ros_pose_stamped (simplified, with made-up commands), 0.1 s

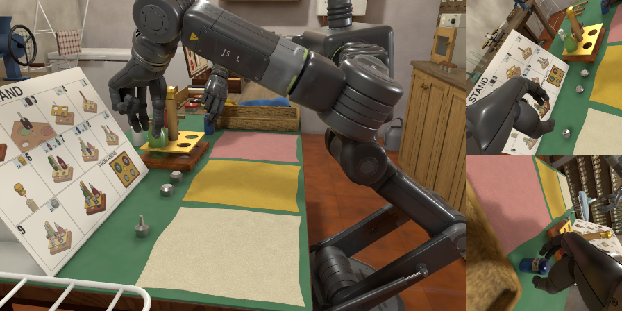R 414 -146 55, 43 7 -90, -17 99 0, 41, tips 15 18 124, 24 75 125, 6 75 125, -10 40 66, -21 39 59. L 500 419 193, 0 0 -100, -64 77 0, 36, tips 15 -21 124, 23 -72 126, 6 -72 125, -10 -40 66, -21 -39 60. Base. Camera 365 1066 385, -2 -93 -36, -100 3 0
right_pose: {position: {x: 0.4138, y: -0.1463, z: 0.0554}, orientation: {x: -0.084, y: 0.971, z: 0.018, w: 0.225}}
right_gripper: {position: 0.0413}
right_thumb: {thumb_x: 0.0151, thumb_y: 0.0185, thumb_z: 0.1244}
right_index: {index_x: 0.0238, index_y: 0.0749, index_z: 0.1253}
right_middle: {middle_x: 0.0063, middle_y: 0.0746, middle_z: 0.1253}
right_ring: {ring_x: -0.0100, ring_y: 0.0400, ring_z: 0.0659}
right_little: {little_x: -0.0208, little_y: 0.0389, little_z: 0.0595}
left_pose: {position: {x: 0.5005, y: 0.4191, z: 0.1926}, orientation: {x: -0.341, y: 0.940, z: 0.000, w: 0.002}}
left_gripper: {position: 0.0355}
left_thumb: {thumb_x: 0.0150, thumb_y: -0.0214, thumb_z: 0.1238}
left_index: {index_x: 0.0232, index_y: -0.0721, index_z: 0.1255}
left_middle: {middle_x: 0.0063, middle_y: -0.0716, middle_z: 0.1250}
left_ring: {ring_x: -0.0096, ring_y: -0.0404, ring_z: 0.0661}
left_little: {little_x: -0.0214, little_y: -0.0395, little_z: 0.0598}
base: {forward: 0.0000, left: 0.0000, turn_left: 0.000}

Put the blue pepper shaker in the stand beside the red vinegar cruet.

right_gripper: {position: 0.0339}
right_thumb: {thumb_x: 0.0152, thumb_y: 0.0225, thumb_z: 0.1244}
right_index: {index_x: 0.0238, index_y: 0.0699, index_z: 0.1253}
right_middle: {middle_x: 0.0063, middle_y: 0.0696, middle_z: 0.1253}
right_ring: {ring_x: -0.0102, ring_y: 0.0404, ring_z: 0.0661}
right_little: {little_x: -0.0205, little_y: 0.0389, little_z: 0.0594}
left_pose: {position: {x: 0.5004, y: 0.4192, z: 0.1926}, orientation: {x: -0.341, y: 0.940, z: 0.000, w: 0.002}}
left_thumb: {thumb_x: 0.0148, thumb_y: -0.0214, thumb_z: 0.1238}
left_middle: {middle_x: 0.0063, middle_y: -0.0724, middle_z: 0.1250}
left_little: {little_x: -0.0204, little_y: -0.0394, little_z: 0.0590}
